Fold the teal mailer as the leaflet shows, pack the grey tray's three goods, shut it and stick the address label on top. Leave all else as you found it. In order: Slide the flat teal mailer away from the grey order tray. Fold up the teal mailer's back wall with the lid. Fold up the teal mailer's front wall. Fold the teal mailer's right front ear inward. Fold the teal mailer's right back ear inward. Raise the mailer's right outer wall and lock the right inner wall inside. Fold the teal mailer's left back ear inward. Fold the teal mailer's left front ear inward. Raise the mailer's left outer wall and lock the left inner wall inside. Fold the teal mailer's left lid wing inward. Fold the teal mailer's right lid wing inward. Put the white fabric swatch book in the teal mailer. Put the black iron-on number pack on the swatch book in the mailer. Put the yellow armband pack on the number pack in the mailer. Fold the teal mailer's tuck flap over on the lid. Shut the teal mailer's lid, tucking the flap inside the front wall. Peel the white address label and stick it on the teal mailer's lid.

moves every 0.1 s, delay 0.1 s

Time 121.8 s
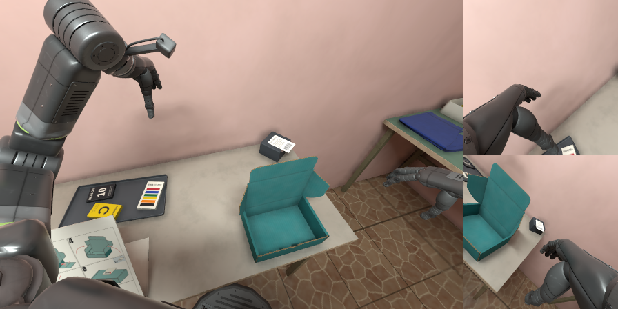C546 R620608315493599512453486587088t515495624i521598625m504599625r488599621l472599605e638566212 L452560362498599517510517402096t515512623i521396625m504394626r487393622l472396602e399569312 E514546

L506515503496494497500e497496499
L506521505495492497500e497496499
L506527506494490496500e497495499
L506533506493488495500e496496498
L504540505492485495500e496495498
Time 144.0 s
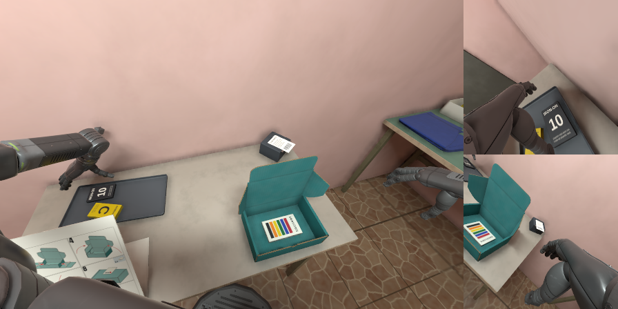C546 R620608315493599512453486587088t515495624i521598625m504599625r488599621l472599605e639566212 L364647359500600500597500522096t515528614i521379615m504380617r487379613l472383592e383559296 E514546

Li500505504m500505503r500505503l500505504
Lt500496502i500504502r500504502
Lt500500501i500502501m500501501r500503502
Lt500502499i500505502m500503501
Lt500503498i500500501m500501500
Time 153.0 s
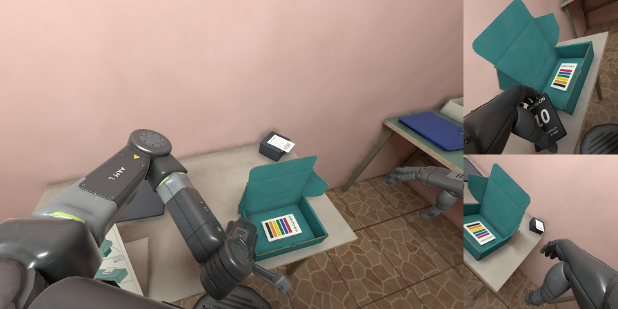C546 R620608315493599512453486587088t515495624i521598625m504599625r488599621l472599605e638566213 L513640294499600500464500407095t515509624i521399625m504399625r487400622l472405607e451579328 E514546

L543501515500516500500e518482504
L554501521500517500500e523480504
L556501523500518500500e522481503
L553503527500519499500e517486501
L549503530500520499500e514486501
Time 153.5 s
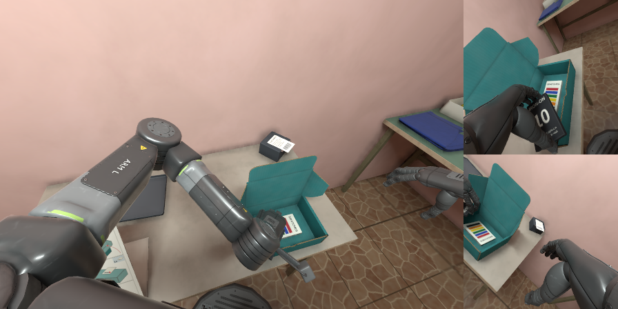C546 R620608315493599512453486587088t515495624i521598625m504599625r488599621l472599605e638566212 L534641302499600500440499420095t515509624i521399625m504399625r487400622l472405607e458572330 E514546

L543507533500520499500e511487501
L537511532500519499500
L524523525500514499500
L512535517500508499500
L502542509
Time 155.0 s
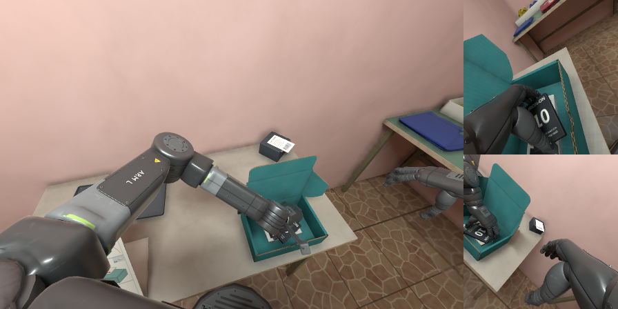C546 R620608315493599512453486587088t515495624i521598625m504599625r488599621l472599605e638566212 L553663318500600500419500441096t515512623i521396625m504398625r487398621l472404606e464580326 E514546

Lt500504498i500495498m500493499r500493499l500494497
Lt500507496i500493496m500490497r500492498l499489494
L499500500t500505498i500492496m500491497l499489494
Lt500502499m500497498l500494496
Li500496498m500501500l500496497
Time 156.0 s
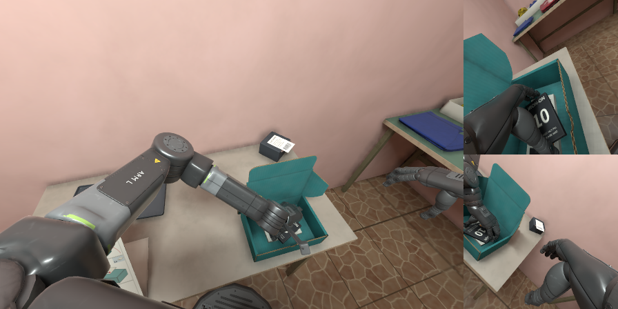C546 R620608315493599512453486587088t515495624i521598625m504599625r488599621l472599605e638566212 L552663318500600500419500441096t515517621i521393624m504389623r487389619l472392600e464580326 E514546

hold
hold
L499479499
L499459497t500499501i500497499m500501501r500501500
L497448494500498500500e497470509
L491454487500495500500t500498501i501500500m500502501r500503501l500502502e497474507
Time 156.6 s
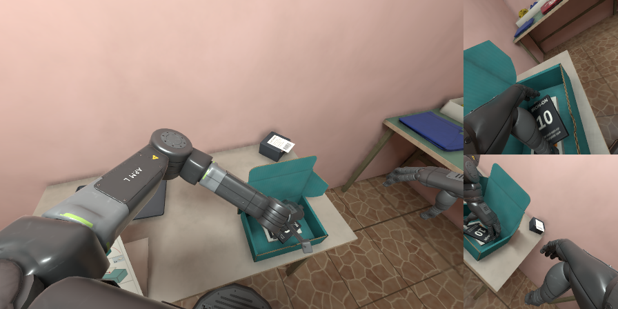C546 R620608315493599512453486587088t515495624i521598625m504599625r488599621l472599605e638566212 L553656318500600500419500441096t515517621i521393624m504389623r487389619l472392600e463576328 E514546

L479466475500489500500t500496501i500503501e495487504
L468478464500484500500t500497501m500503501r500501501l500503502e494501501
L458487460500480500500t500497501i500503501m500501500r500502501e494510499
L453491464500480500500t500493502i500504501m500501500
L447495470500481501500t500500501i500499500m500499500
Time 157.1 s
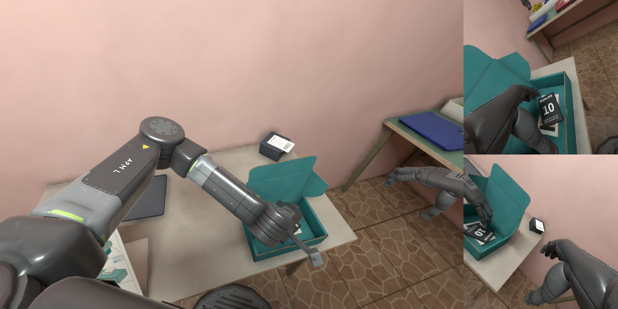C546 R620608315493599512453486587088t515495624i521598625m504599625r488599621l472599605e638566212 L542641306500600500432500427096t515513622i521394624m504392624r487392621l472395602e460571329 E514546

L443497476500481501500t500497501i500501500m500503501
L441498481500482501500t500503499i500498499m500502501l500501501e478516497
L443499484500482500500i500499500e478515496
L455500490500481500500i500499500l500500501e484516495
L469502497500479501500t500501500i500499500e492518494
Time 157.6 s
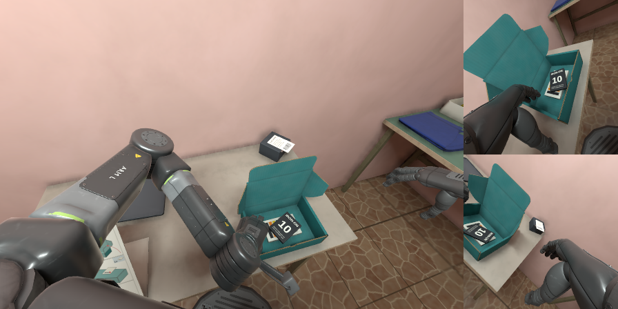C546 R620608315493599512453486587088t515495624i521598625m504599625r488599621l472599605e638566213 L517640295500600501457501410096t515511623i521395624m504394625r487393621l472396602e451579328 E514546

L479502502500478501500e497519493
L480503504499478501500e498510496
L473505514500479500500e486498501
L464507525500481500500e468488503
L456510536500487500500e446481501
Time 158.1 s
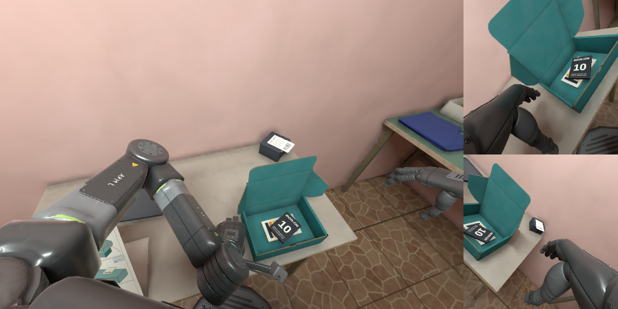C546 R620608315493599512453486587088t515495624i521598625m504599625r488599621l472599605e638566213 L505641296500600500490500401096t515512623i521394624m504394625r487393621l472397603e447584326 E514546

L454511540
L459509535500501500500
L466506527500505500500
L471503521500507500500
L471503521500506500500
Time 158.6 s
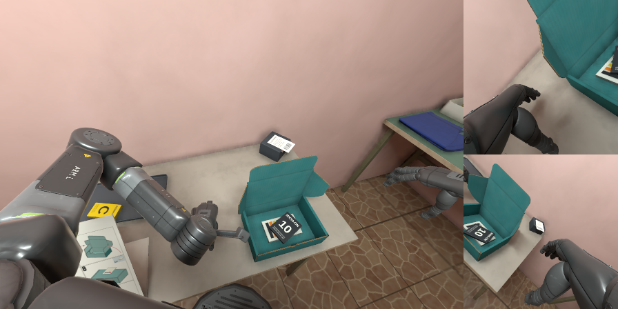C546 R620607315493599512453486587088t515495624i521598625m504599625r488599621l472599605e638566212 L486645312500600500499500400096t515512623i521394624m504394625r487393621l472397603e421574324 E514546

L467501528501500500500
L461498535501493500500
L456493539500489500500e458476474
L454488540500488500500
L454484539500488500500
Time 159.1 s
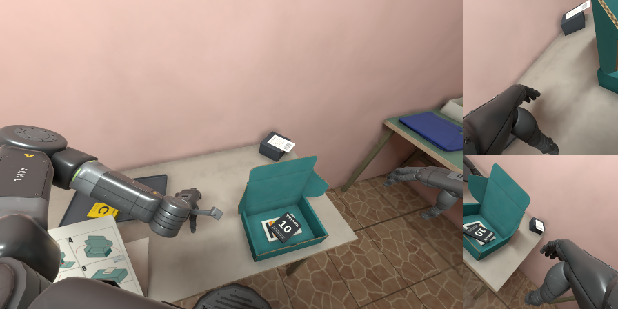C546 R620608315493599512453486587088t515495624i521598625m504599625r488599621l472599605e638566212 L470645326500600500502500400096t515512623i521394624m504394625r487393621l472397603e399564314 E514546

L454482538500488500500
L455482534500487500500
L456484530501486500500e479488475
L458487523501484501500
L460489516500483501500
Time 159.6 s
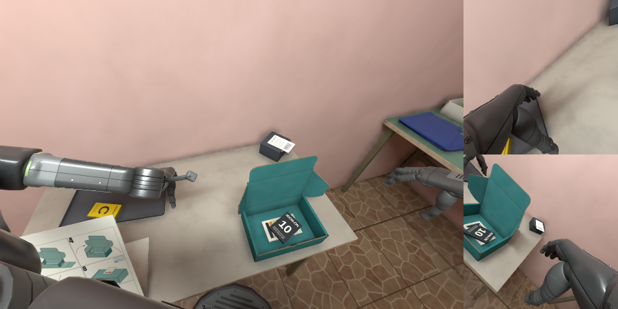C546 R620608315493599512453486587088t515495624i521598625m504599625r488599621l472599605e638566213 L449638343500600500522500402096t515512623i521394624m504394625r487393621l472397603e385556300 E514546

L462492508500482500500
L463494503500481500500
L463495499501479500500
L464496496500478501500
L464497493500478501500
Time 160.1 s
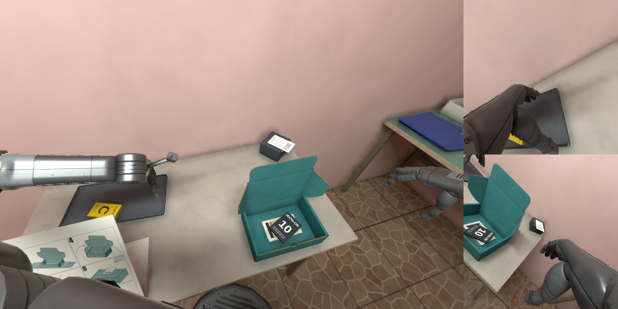C546 R620607315493599512453486587088t515495624i521598625m504599625r488599621l472599605e638566212 L431634347500600500550500413096t515512623i521394624m504394625r487393621l472397603e379555291 E514546

L465498493500479501500
L465498493500479500500
L465498493500478500500i500501500
L464499493500478500500t500501500i500499500m500499500r500499500l500498499
L464502493500479501500t501500500i500501500m500500501r500500501l500499499
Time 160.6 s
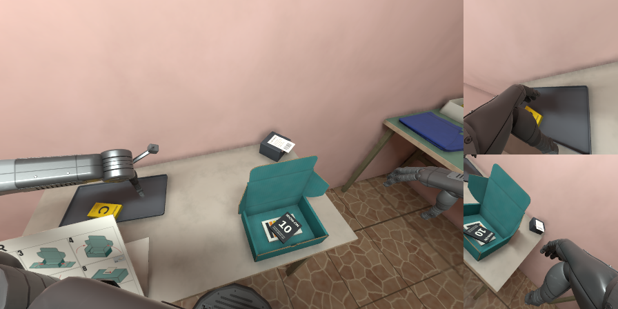C546 R620607315493599512453486587088t515495624i521598625m504599625r488599621l472599605e638566213 L414633344500600500577500437096t515512623i521394624m504394625r487393621l472397603e375555284 E514546

L461506493500479501500t500503499i500497499m500497499r500497499l500497498
L460509493500479500500t500503498i500497498m500497498l499496498
L457515492500479500500t500507496i500493496m500493496r500493496l499493495
L454521492500480500500t500501499i500499499m500499499r500499499l500499499
L451527491500480501500t502505497i500494497m500495497r500495497l500496497
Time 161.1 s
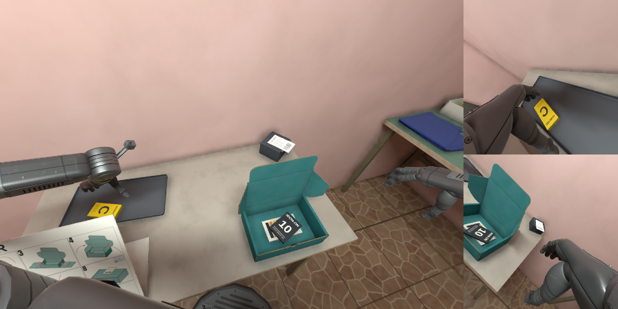C546 R620607315493599512453486587088t515495624i521598625m504599625r488599621l472599605e639566213 L396636341500600500594500467096t515517621i521391622m504390623r487389620l472392600e373556278 E514546

L453529492500482501500t500508496i500492495m500492495r500492495l500494495
L469520495500488501500t499508495
L486509498
L499500501501499500500
L501499500t500501499
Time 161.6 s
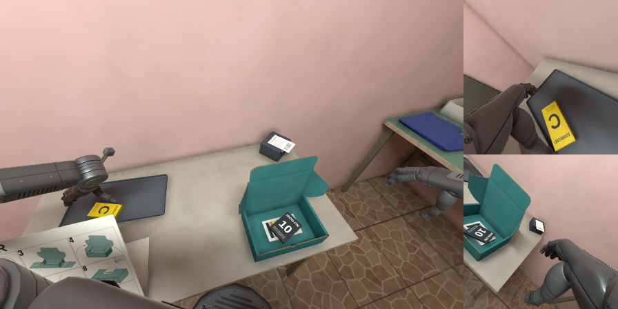C546 R621607315493599512453486587088t515495624i521598625m504599625r488599621l472599605e639566212 L379647338499600500599501490096t515524616i521382617m504381618r487380614l473390598e373556277 E514546

L501499500500500500500
L500509500
L501527501
L501539501r500501500l499496497
L501539501
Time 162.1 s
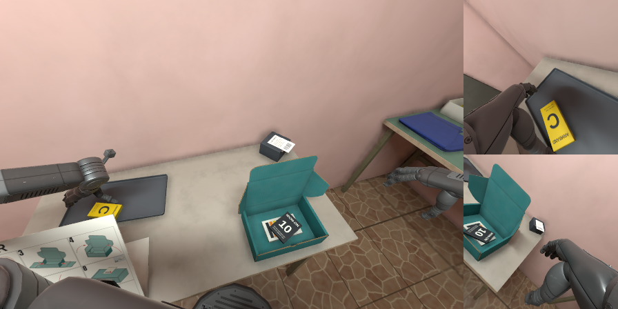C546 R620607315493599512453486587088t515495624i521598625m504599625r488599621l472599605e639566213 L379651338499600500600501490096t515525615i521381616m504380617r487380614l473389598e373557279 E514546

L500530501l499496497
L501523500l499497497
L501515500l500498498
hold
hold
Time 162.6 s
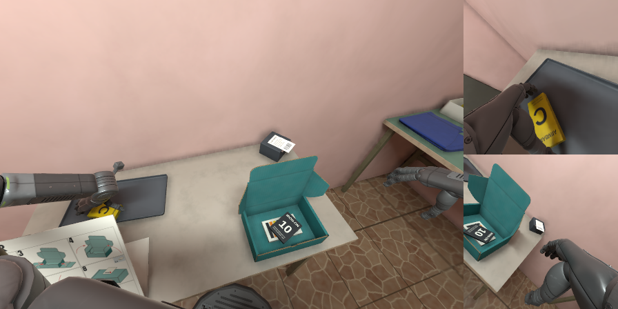C546 R620607315493599512453486587088t515495624i521598625m504599625r488599621l472599605e639566212 L379665338499600500600501490096t515525615i521381616m504380617r487381614l472386595e377561287 E514546

hold
Lt500496503i500505504m500506504r500504503l499505504
L500499500t500495503
Li500507504r500504503l499505504
Li500509504m500506503r500505503l500506504
Lt500498501i500508504m500505503r500505503l500507504
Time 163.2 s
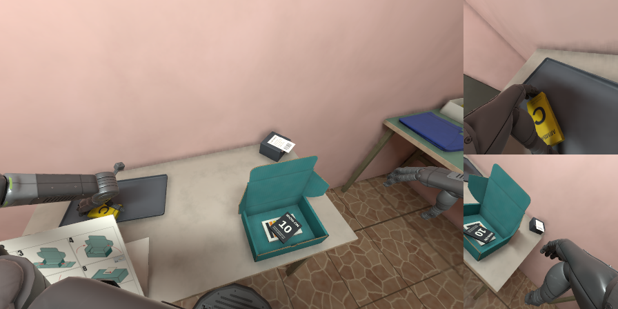C546 R620607315493599512453486587088t515495624i521598625m504599625r488599621l472599605e639566212 L379665338499600500600501490096t515521618i521386620m504386621r487384617l472392600e378561288 E514546

Lt500498501i500505503m500505503r500505503
Lt500497502i500504502m500505502r500505503l500504502
Lt500496503i500505502m500505502r500505502l500504502
Lt500496503i500501500m500505501r500505501l500506503
Lt500500499m500504500r500505501
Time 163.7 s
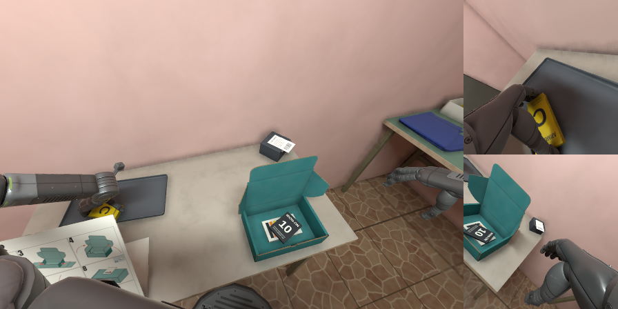C546 R620607315493599512453486587088t515495624i521598625m504599625r488599621l472599605e639566213 L379665338499600500600501490096t515518620i521394624m504394625r487392621l473403606e378561288 E514546

Lm500505500r500506500l500504502
Lt500489504i500502501m500499500l499493497
Lt500481507i500503501m500499500
Lt501476508i500505502m500500501r500502501
L499498500t501479506i500507502m500504501r500504501
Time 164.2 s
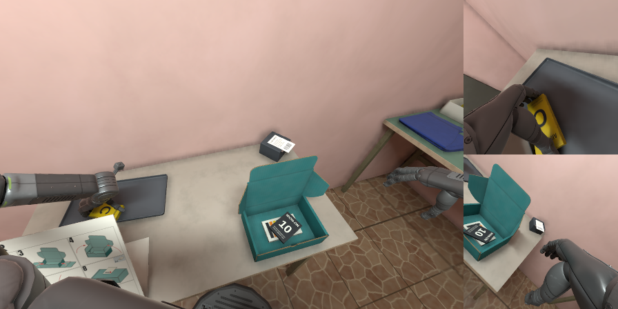C546 R620607315493599512453486587088t515495624i521598625m504599625r488599621l472599605e639566213 L379665338499600500600501490096t515519620i521395624m504396625r487397621l472403606e377561288 E514546

L499494500t500482505
L499487500m500505500
L500479500
L500471500m500503500
L500464500
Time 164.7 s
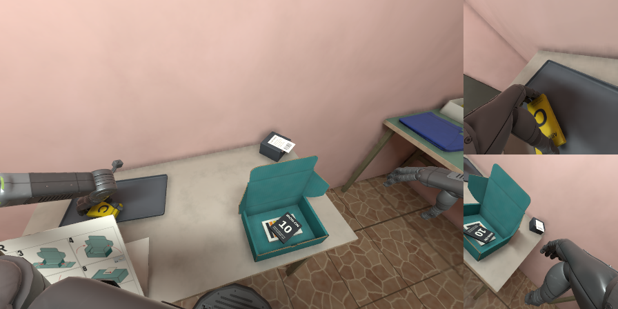C546 R620607315493599512453486587088t515495624i521598625m504599625r488599621l472599605e639566212 L379661338499600500600501490096t515517621i521396625m504397626r487397621l472400605e376560285 E514546

L500468500
L501480500
hold
hold
Lt498482504r501505501
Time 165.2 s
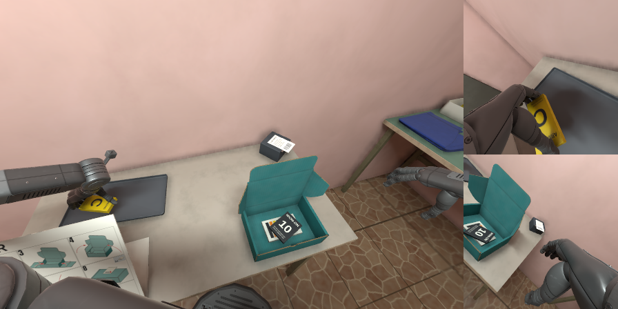C546 R620607315493599512453486587088t515495624i521598625m504599625r488599621l472599605e639566213 L379650338499600500600501490096t515517621i521396625m504397625r487397621l472400605e373557279 E514546

L500500500
hold
L509492501500503500500
L526478505500510500500
L541467508500516500500
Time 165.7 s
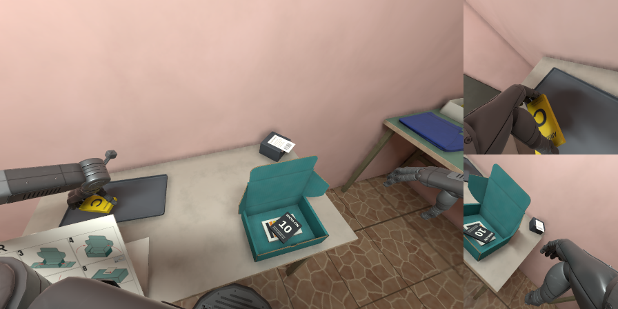C546 R620607315493599512453486587088t515495624i521598625m504599625r488599621l472599605e639566213 L379650338499600500600501490096t515516621i521396625m504396625r488397621l472400605e373557279 E514546

L547465508500519500500
L546470508500519500500
L543477507500520500500
L541485508499520500500
L539490508499521499500
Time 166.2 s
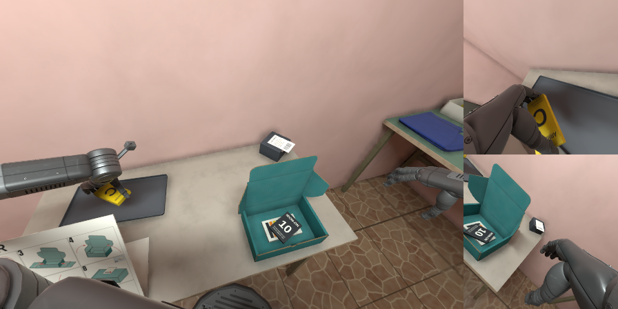C546 R620607315493599512453486587088t515495624i521598625m504599625r488599621l472599605e638566213 L399636341499600501592501462096t515516622i521396625m504396625r488397621l472400605e373556279 E514546

L537495508499521499500t499484504
L536497507500522499500
L536500507500522500500e506499515
L535501507500522500500e507498515
L535501507500521500500
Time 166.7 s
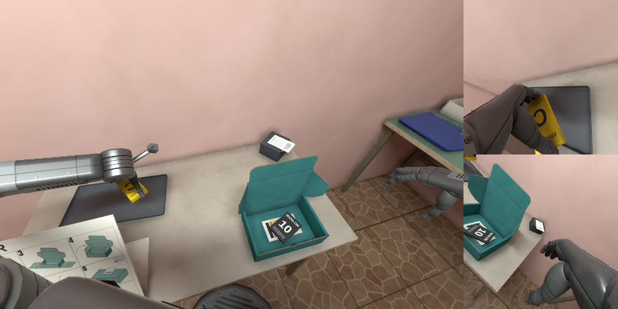C546 R620607315493599512453486587088t515495624i521598625m504599625r488599621l472599605e639566213 L417633345499600500573500432096t515516621i521396625m504397625r488397621l472400605e376557285 E514546

L534502507500521499500
L535503505500521499500
L535503503500521499500
L536504498500520500500
L537506495500519500500
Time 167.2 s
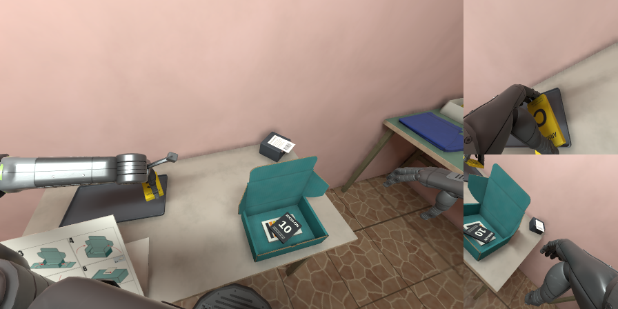C546 R620608315493599512453486587088t515495624i521598625m504599625r488599621l472599605e638566212 L434635347500600500546500411096t515516621i521396625m504397625r488397621l472400605e379557292 E514546

L539508489500518500500i500505502r500506501e514503520
L540511482500516500500
L542513474500515499500
L544516467500514499500
L544516463500512499500
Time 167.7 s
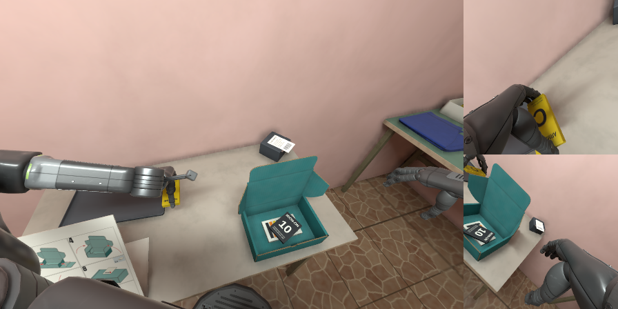C546 R620608315493599512453486587088t515495624i521598625m504599625r488599621l472599605e638566212 L453639341499600500518500402096t515516621i521395625m504396625r487397621l472400605e386560301 E514546

L544516461500512500500e531520529
L544513460500512500500e537521530
L544509460500512500500e540523528
L543503460499506500500e547527527
L543497459499496500500e560535526
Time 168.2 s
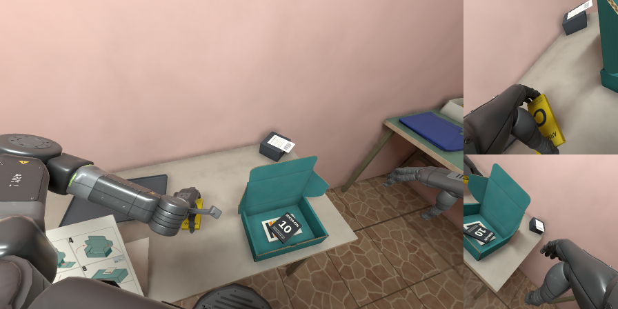C546 R620608315493599512453486587088t515495624i521598625m504599625r488599621l472599605e638566212 L473646323500600501498501400096t515516621i521395625m504396625r487397621l472400605e401570314 E514546

L543493459500489500500e571540523
L542489459500489500500e575540515
L542488459500496500500e572533509
L542488462500507500500e569515509
L536491470500515500500e556499509
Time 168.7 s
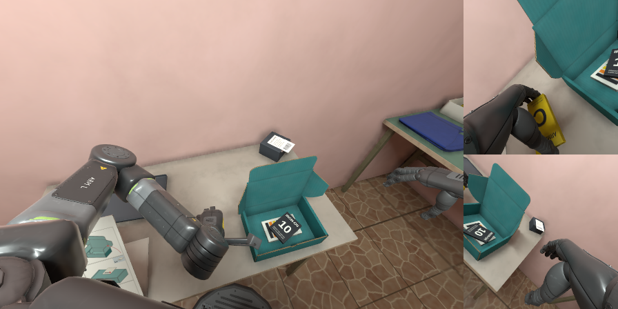C546 R620608315493599512453486587088t515495624i521598625m504599625r488599621l472599605e638566212 L494643304500600500508500400096t515516621i521395625m504396625r487397621l472400605e432587323 E514546

L524494484500517500500t499485504m501504501r500507502e534488508
L515497493499515500500
L510498497499514500500
L510499497499514499500r500505501
L511499497500514499500
